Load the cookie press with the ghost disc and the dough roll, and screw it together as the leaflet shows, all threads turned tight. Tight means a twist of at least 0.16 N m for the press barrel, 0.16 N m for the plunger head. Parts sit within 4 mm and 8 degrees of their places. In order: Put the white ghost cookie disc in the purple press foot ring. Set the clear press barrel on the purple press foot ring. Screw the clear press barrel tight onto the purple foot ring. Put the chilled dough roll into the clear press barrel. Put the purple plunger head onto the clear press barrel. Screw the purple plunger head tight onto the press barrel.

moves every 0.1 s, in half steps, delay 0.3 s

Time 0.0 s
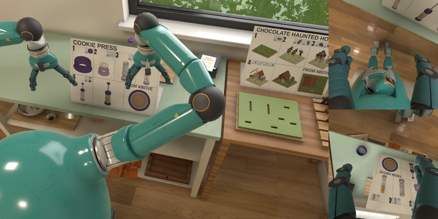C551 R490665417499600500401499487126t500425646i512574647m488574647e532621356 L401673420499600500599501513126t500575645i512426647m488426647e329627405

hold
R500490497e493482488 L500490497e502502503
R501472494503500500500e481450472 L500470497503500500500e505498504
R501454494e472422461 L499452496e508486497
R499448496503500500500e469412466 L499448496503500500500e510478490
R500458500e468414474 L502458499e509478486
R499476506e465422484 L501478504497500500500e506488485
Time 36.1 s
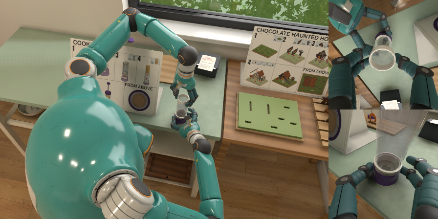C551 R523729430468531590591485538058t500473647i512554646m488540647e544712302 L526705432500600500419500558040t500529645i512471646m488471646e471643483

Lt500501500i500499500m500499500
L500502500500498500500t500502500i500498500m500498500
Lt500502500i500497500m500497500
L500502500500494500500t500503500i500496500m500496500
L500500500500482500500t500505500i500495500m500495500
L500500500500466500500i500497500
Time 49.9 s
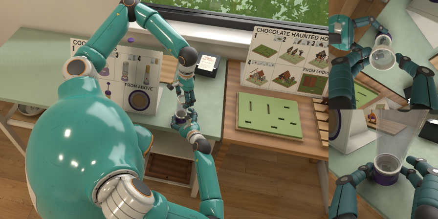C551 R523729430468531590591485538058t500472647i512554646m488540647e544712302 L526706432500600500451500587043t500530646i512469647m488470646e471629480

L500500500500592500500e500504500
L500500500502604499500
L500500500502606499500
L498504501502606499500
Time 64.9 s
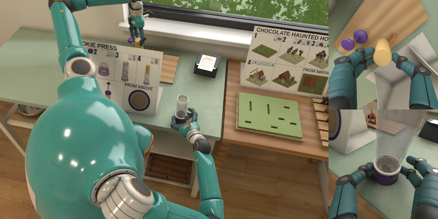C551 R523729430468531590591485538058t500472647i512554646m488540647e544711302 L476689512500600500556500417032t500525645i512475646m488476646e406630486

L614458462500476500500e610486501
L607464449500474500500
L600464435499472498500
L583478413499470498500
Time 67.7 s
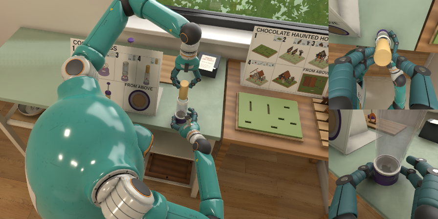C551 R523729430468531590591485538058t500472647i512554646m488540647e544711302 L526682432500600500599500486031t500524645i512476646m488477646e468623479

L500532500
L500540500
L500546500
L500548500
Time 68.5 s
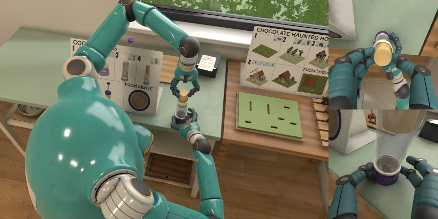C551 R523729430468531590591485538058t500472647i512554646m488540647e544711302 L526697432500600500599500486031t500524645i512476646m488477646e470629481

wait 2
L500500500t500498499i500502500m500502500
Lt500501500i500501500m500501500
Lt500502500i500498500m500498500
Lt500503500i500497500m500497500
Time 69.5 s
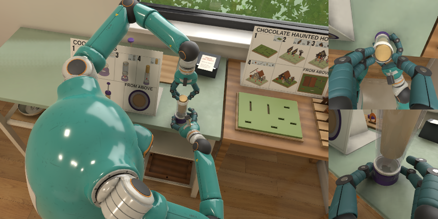C551 R523729430468531590591485538058t500472647i512554646m488540647e544711302 L527699432500600500599500486034t500526645i512474646m488475646e470631481

L505482578500484500500m500498500e460492518
L507492608500478500500e452496520
L503498623500474500500
L495498630500472500500
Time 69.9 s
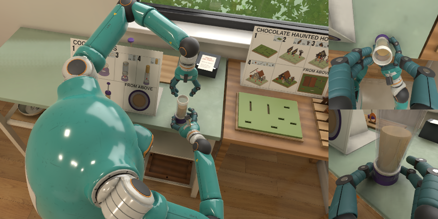C551 R523729430468531590591485538058t500472647i512554646m488540647e544711302 L527697437500600500599500489046t500533645i512469647m488469646e467631482

L478500628500470500500
L459496623500470500500
L440496615502470499500
L424498608502470499500
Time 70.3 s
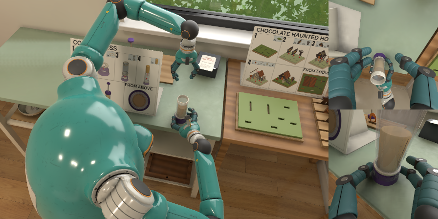C551 R523729430468531590591485538058t500472647i512554646m488540647e544711302 L527696462500600499600500507047t500533645i512468647m488468646e457631487

L413498599500472500500
L406498591500472500500
L400498586501472502500
L399498582501474502500
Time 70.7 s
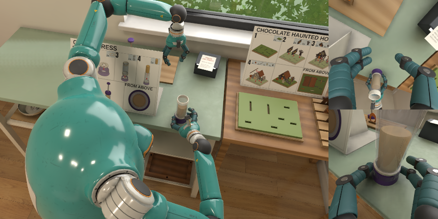C551 R523729430468531590591485538058t500472647i512554646m488540647e544711302 L515695487500600500596500530047t500533645i512468647m488468646e440632491

L399498582500474500500
L399498582500472500500
L405498581500474500500
L411498574501476502500
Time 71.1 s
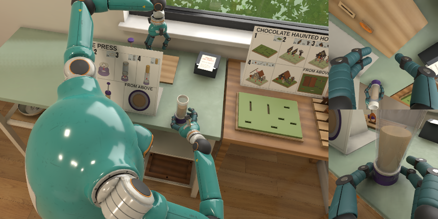C551 R523729430468531590591485538058t500472647i512554646m488540647e544711302 L494695507500600499587500548047t500533645i512468647m488468646e421632490

L422498564503478501500
L434498554502482499500
L447498543500486500500
L459498535500490500500
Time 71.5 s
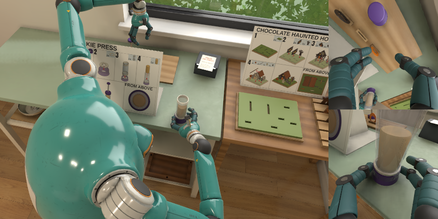C551 R523729430468531590591485538058t500472647i512554646m488540647e544711302 L473694524500600499577500564047t500533645i512468647m488468646e408632487

L477500520501494502500
hold
hold
hold
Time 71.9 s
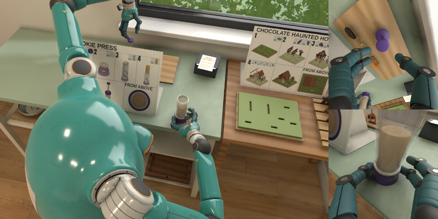C551 R523729430468531590591485538058t500472647i512554646m488540647e544711302 L461694534501600499569500572047t500533645i512468647m488468646e404631485

hold
L502514499
L502528499
L500536500
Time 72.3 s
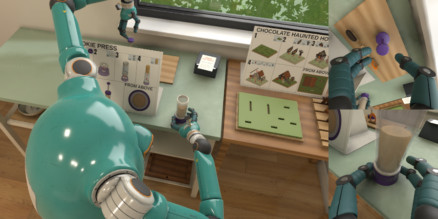C551 R523729430468531590591485538058t500472647i512554646m488540647e544711302 L460694534500600500568500573047t500533645i512468647m488468646e404631485

L500534500
L500530500
L500522500
L500512500
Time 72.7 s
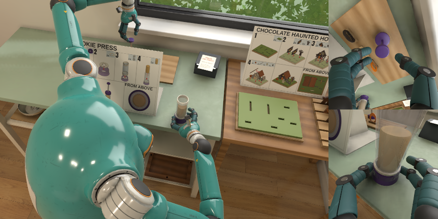C551 R523729430468531590591485538058t500472647i512554646m488540647e544711302 L461699534500600500568500573047t500533645i512468647m488468646e404632486

hold
hold
Lt500496500i500504500m500504500
L500498500t500495500i500505500m500505500
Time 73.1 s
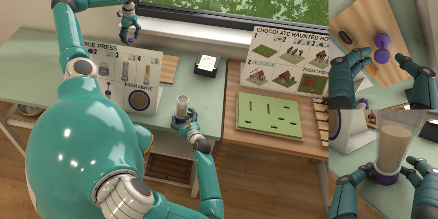C551 R523729430468531590591485538058t500472647i512554646m488540647e544711302 L460704534500600500568500573047t500533645i512468647m488468646e405632486

Li500505500
L500498500t500495500i500505500m500505500
Lt500495500i500505500m500505500
Lt500495500i500505500m500505500
Lt500495500i500505500m500505500
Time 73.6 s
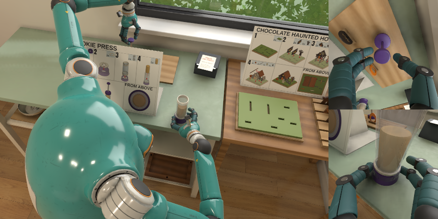C551 R523729430468531590591485538058t500472647i512554646m488540647e544711302 L461704534500600500568500573039t500529645i512473647m488473646e405632486

L502496499t500495500i500505500m500505500
L505472496500498500500t500501500i500500499m500505500
L515448487500494500500t500495498i500504499m500503499
L537442466500486500500t500483494i500512496m500511496
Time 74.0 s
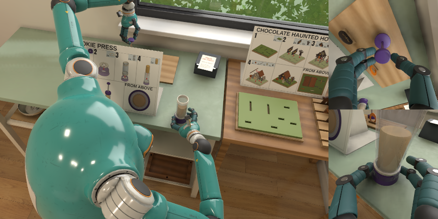C551 R523729430468531590591485538058t500472647i512554646m488540647e544711302 L460703534500600500568500573028t500523646i512477647m488478647e405632486

L564448445500478500500t500473488i500520493m500518493
L581450433500472500500t500472487i500522492m500521492
L586448429498470501500t500473487i500523491m500521491
L588446428498470501500
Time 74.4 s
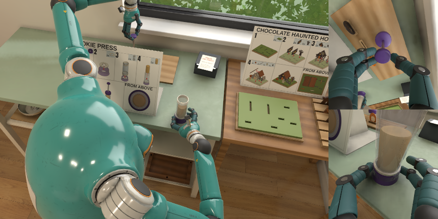C551 R523729430468531590591485538058t500472647i512554646m488540647e544711302 L466694529500600500563500578025t500522645i512479646m488480646e405631486

L587446426498470501500
L587446426500470500500e566490509
L587446426500468500500e573486505
L588446428498468501500e581484502
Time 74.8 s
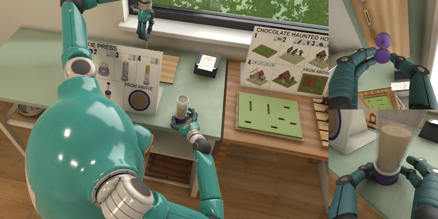C551 R523729430468531590591485538058t500472647i512554646m488540647e544711302 L485682514500600500544500590024t500520645i512479646m488480646e413631488

L588450428498468501500
L586448425499468498500
L582454418499468498500
L574460407498466501500
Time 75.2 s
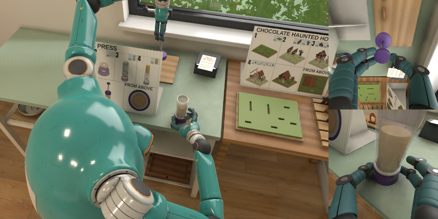C551 R523729430468531590591485538058t500472647i512554646m488540647e544711302 L504671498499600500522500598024t500520645i512479646m488480646e429629490

L566470400498464501500
L552486392500464500500e559478476
L537496384500464500500
L521508387500466500500
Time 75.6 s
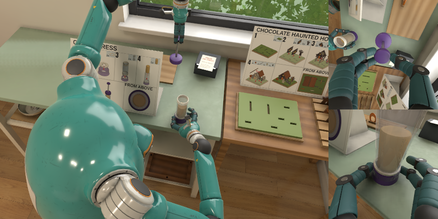C551 R523729430468531590591485538058t500472647i512554646m488540647e544711302 L521662480499600500497500600024t500520645i512479646m488480646e448625487

L511516395497470499500
L504520410497474499500
L499518422498478501500
L498516437498482501500
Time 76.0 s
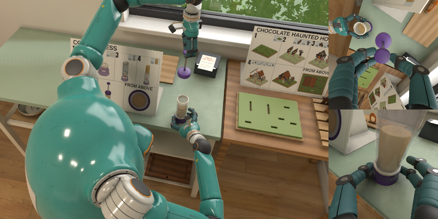C551 R523729430468531590591485538058t500472647i512554646m488540647e544711302 L528662456500600501472499596024t500520645i512479646m488480646e460621482

L499512454500488500500
L498506475500494500500
L499502492
hold
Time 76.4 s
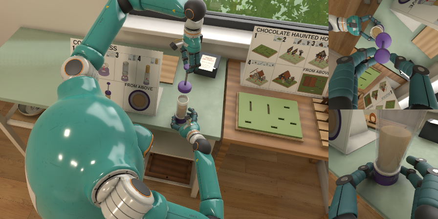C551 R523729430468531590591485538058t500472647i512554646m488540647e544711302 L529665440500600500458500591024t500520645i512479646m488480646e465620479

L500500500
L499500498498498501500
L497506491500490500500
L494512483500482500500
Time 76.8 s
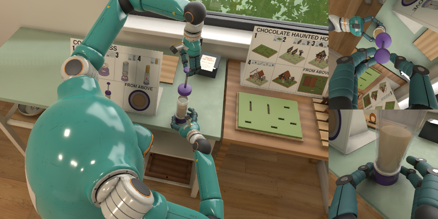C551 R523729430468531590591485538058t500472647i512554646m488540647e544711302 L528666438500600500457500590024t500520645i512479646m488480646e467620478

L494516477500478500500
L494516477500478500500
L495518485500480500500
L498518494500484500500
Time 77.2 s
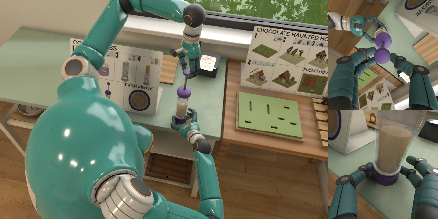C551 R523729430468531590591485538058t500472647i512554646m488540647e544711302 L528668435500600500449500586024t500520645i512479646m488480646e467620478

L500516500
L500514500
L500510500
L500506500
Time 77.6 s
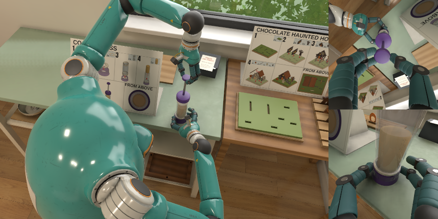C551 R523729430468531590591485538058t500472647i512554646m488540647e544711302 L527672433500600500438500578024t500520645i512479646m488480646e468620478

L500506500
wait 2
L501506502500514500500
L501506502500536500500e499502503
L498506501500566500500
